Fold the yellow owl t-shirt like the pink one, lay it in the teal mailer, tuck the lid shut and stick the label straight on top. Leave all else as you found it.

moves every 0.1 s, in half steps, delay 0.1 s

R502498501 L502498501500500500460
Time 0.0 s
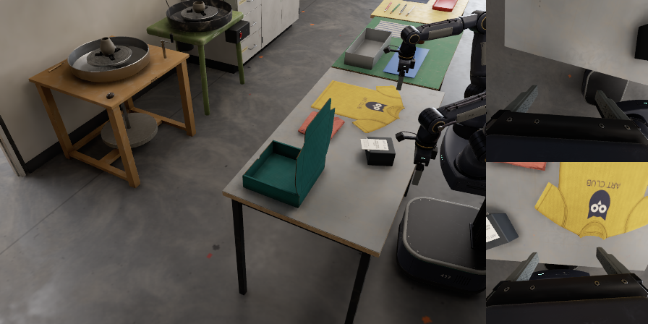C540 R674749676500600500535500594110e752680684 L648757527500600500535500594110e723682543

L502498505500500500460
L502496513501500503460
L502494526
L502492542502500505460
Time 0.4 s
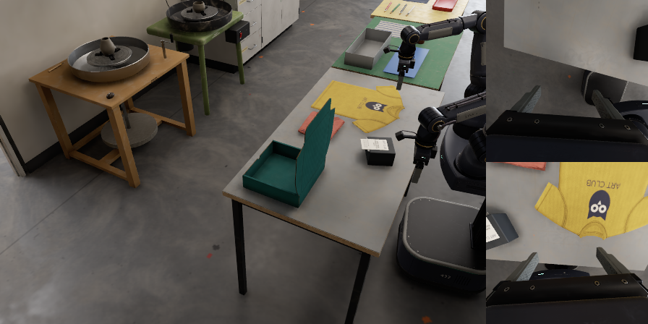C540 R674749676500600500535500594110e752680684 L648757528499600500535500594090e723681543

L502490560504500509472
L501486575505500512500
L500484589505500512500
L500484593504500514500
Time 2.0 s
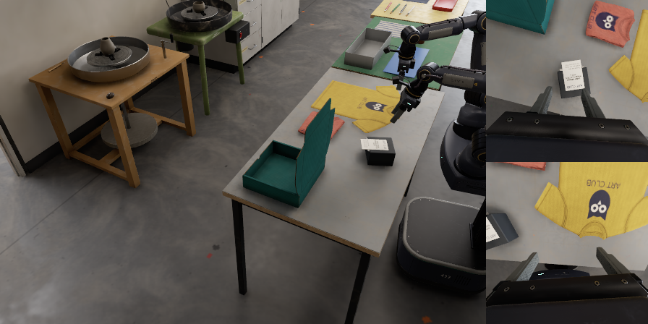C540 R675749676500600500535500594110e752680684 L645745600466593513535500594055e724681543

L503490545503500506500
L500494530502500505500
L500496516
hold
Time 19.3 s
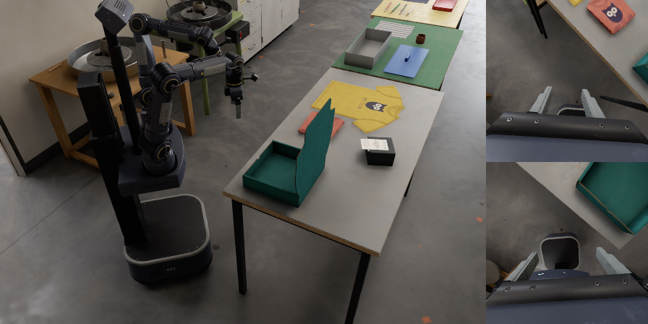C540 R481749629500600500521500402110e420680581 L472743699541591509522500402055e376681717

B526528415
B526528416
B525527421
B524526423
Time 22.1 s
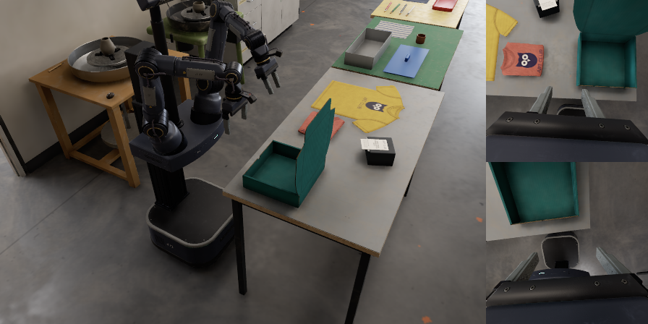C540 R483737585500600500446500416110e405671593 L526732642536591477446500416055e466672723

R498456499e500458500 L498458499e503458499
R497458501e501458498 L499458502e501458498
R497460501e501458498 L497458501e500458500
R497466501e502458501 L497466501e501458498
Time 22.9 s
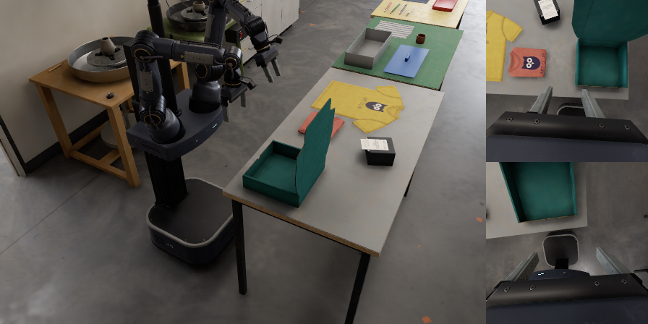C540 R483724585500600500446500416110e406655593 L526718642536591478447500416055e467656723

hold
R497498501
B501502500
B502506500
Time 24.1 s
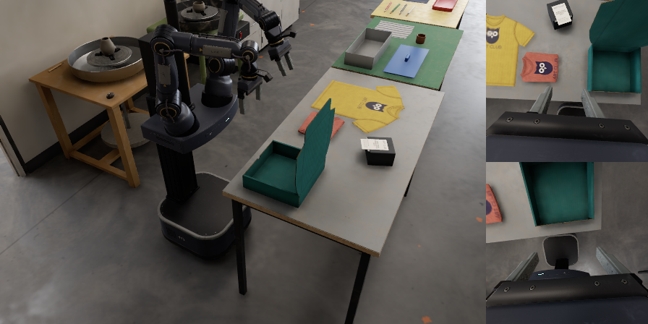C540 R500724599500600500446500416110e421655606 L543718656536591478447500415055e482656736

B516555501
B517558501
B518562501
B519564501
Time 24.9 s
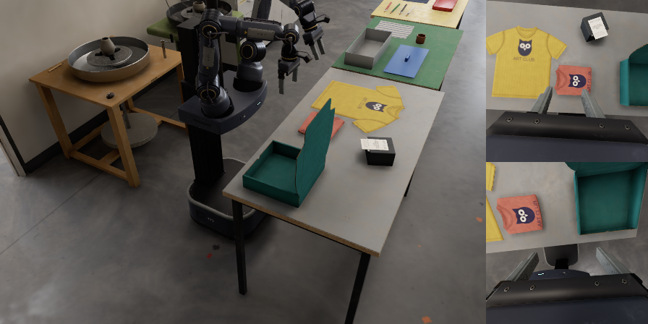C540 R542724635500600500446500416110e462655641 L584718693536591478447500415055e522656771

B521573501
B522574501
B522571501
B522572501
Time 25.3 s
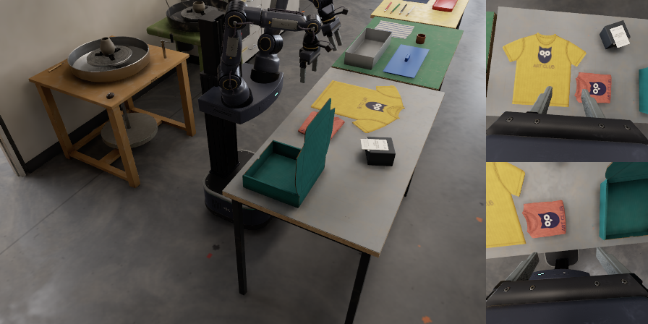C540 R566724657500600500447500415110e485655662 L608718715536591478448500415055e545656792

B520568501
B520567502
B519565501
B518561501
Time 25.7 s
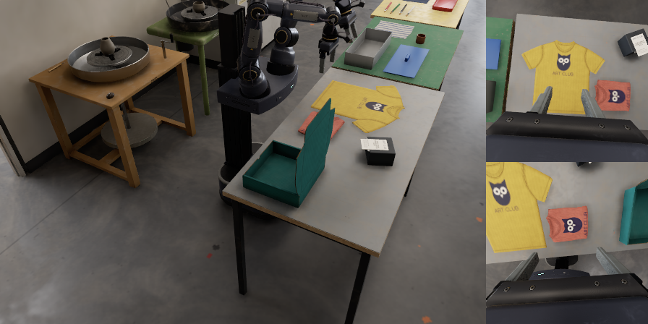C540 R586724675500600500447500415110e509655682 L628718733536591478448500415055e568656813

B518560501
B517554501
B515551501
B513545501
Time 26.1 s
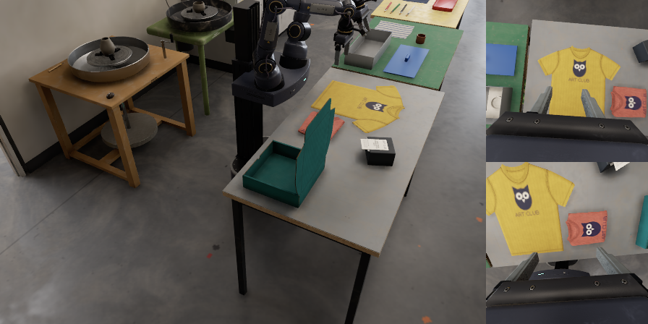C540 R608724694500600500447500415110e529655700 L650718752536591478448500415055e587656831

B512540501
B511535500
B509530500
B507524501
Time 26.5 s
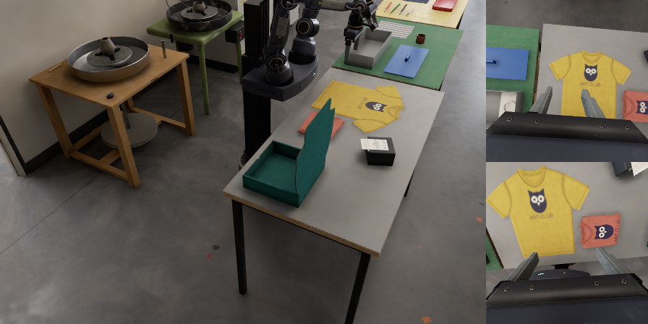C540 R620724705500600500447500415110e542655712 L662718763536591478448500414055e601656843

B505518501
B504512500
B502506500
hold
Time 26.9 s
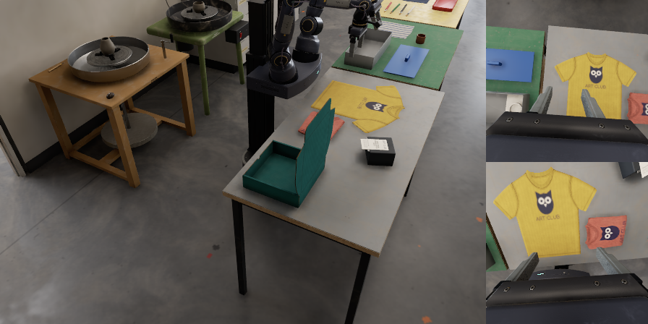C540 R627724711500600500447500415110e549655718 L668718769536591478448500414055e607656849

hold
hold
hold
R496502503500500500460 L500500496500500500497
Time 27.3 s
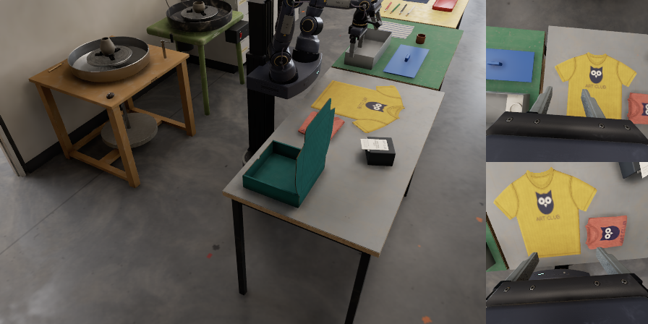C540 R627724711500600500448500415110e549655718 L668718769536591478448500414055e607656849

R493504505500500500460 L499502488
R487508507500500500460 L500506479
R483514511 L503510470500500500500
R478520515 L505516457
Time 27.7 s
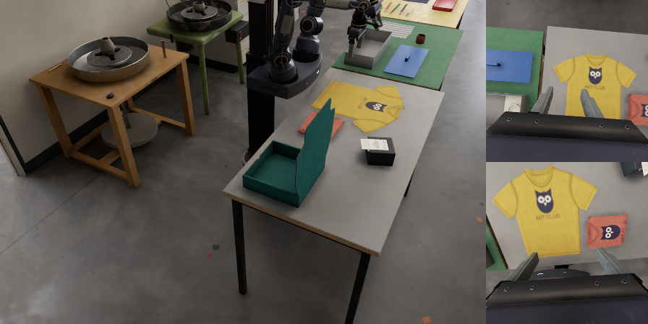C540 R625726712499600500447500415104e548655718 L669719766536591478448500414052e610657847

R473526520500500500460 L506522446502500501500
R470534522500500500469 L506528438
R466540525 L509536428501500503500
R463544528 L510540422
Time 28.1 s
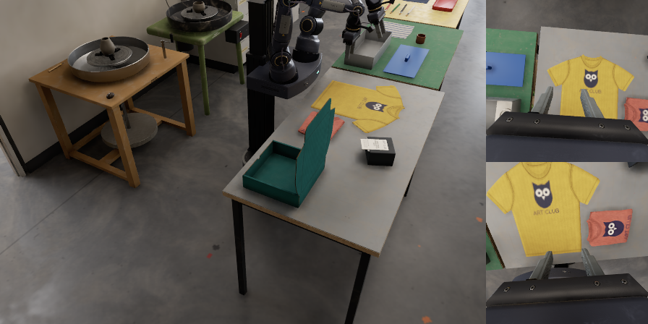C540 R621731715499600500447500415054e544655718 L670724756535591479448501414052e619658839

R463546528 L510544422
R461550527500498500500 L509548421499500502500
R463550526 L508548422501500503500
R466552525 L507552424
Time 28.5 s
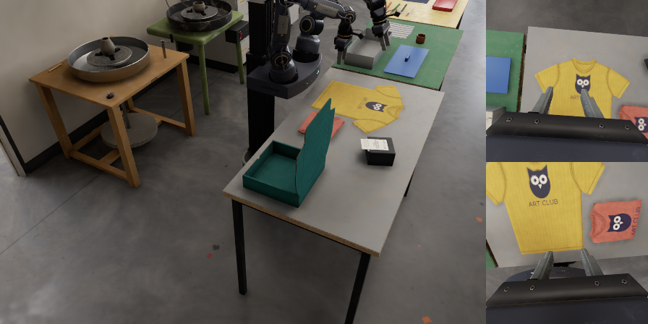C540 R612743721499600500448500414052e540654718 L673735737533592480448500414052e630662824

R469552524 L507554427502500501500
R471552521 L506554430
R471554521 L505556432499500502500
R473554520501500498500 L504558434499500502500
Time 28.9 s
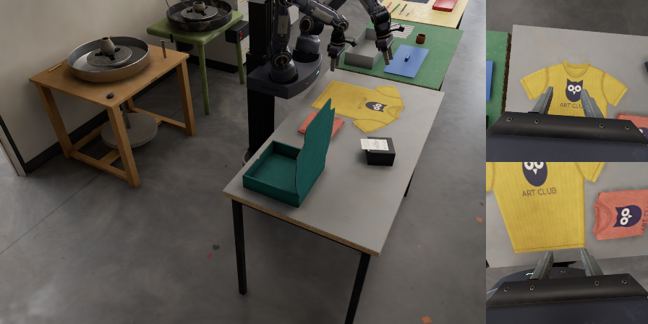C540 R606754726499600500448500414052e540654718 L675747721532593481449501414052e638670807

R477552517 L504558437
R476556515500498500500 L504562438501500503500
R479558514 L503562440
R482558513 L502564442501500503500e513558437
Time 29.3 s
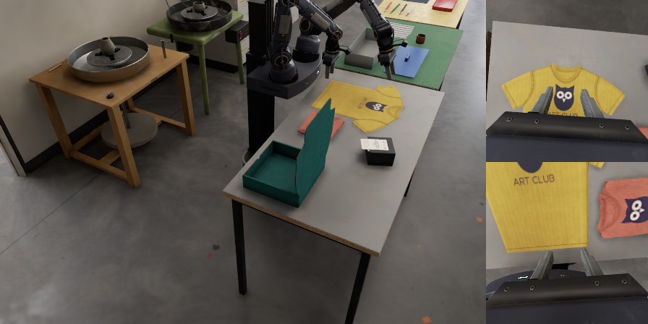C540 R601766729500600500449500414052e543654718 L676759707530594482449500414052e641679793

R483556511 L500562445e511560442
R483558511 L501566448
R485560510 L500568450
R488558510 L500568454
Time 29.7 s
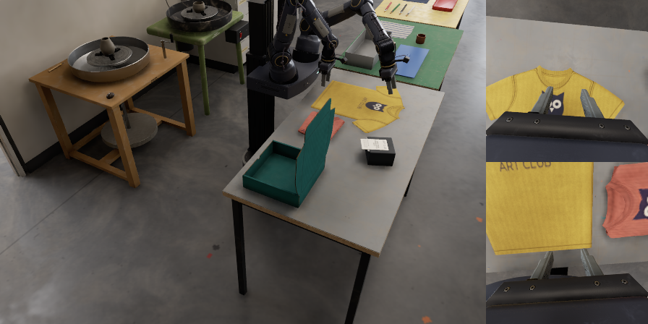C540 R598777731500600500449500414052e553656720 L677772697529594483449500414052e643691780

R489554508 L498566461
R489548508 L497562467
R493542505 L498552474
R495532504 L499542481
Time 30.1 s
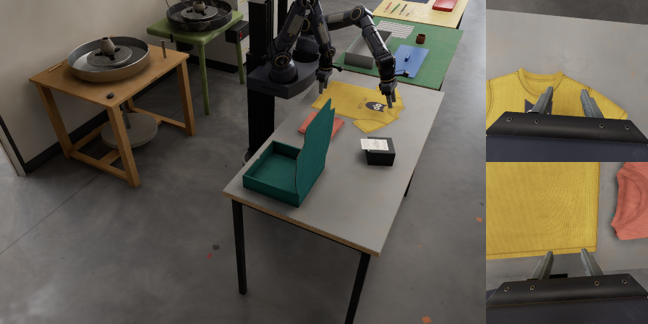C540 R596790732500600500449500414052e566659722 L677788687529594483449500414052e642704770

R496524503 L499532486
R496516503 L498522490
R498510504 L498512495
R499504502 L498504499
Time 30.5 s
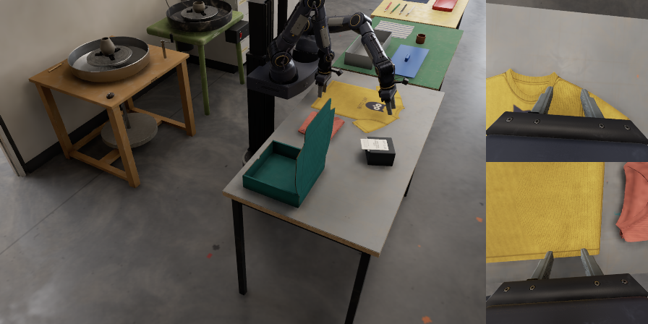C540 R595795732500600500449500414052e573661725 L677794684529594483449500414052e641710766

hold
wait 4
R498498504
hold
hold
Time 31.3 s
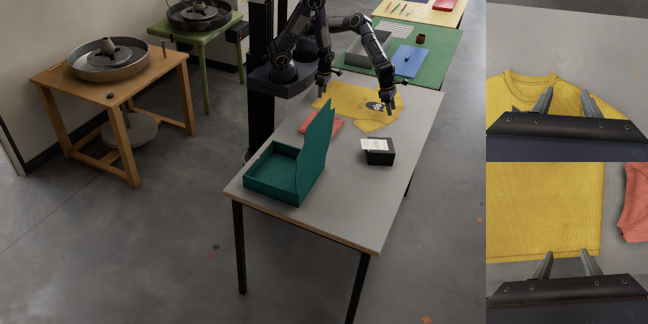C540 R595795732500600500449500414052e574662725 L677795684529594482449500414052e641711765

hold
R499500502 L499500502
R499504502 L499504502
R499508502 L499508502
R499512502 L499510502
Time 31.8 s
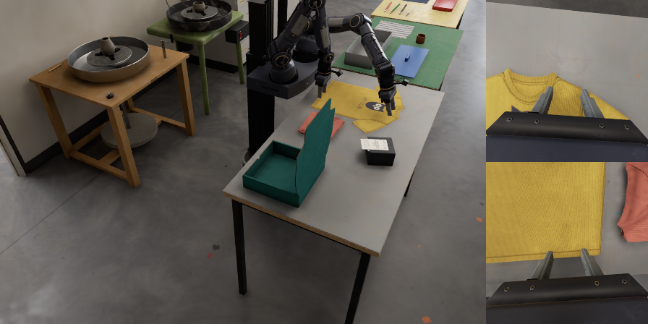C540 R595796732500600500449500414052e574662725 L677795684529594482449500414052e641711765

R499516502 L496514503
R499520502 L496520503
R499520502 L498522504
R499522502 L498522504
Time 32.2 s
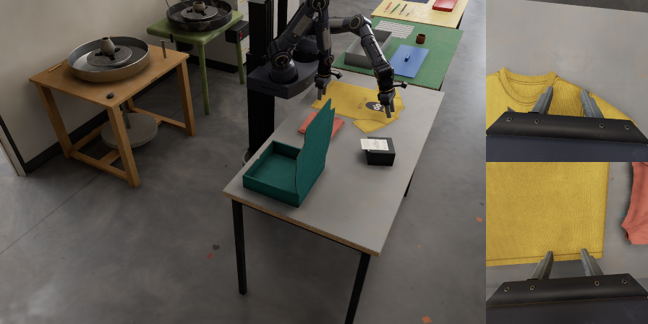C540 R595800733500600500449500414052e579664727 L676799684529594482449500414052e641713764

R499524502 L496522503
R499522502 L497522501
R499518502 L499516502
R499512502 L498512504
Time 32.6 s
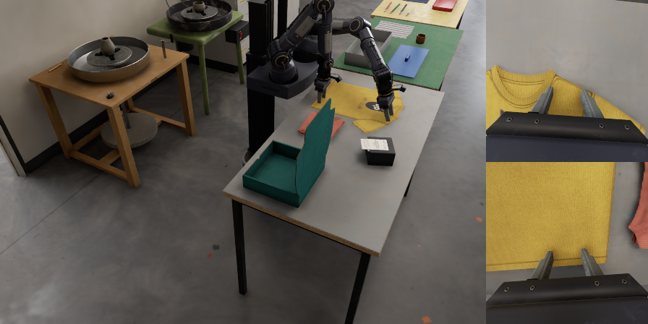C540 R595805733500600500449500414052e586668729 L676804684529594482449500414052e641716764

R499508502 L498508504
R499504502 L499506502
R499502502
hold
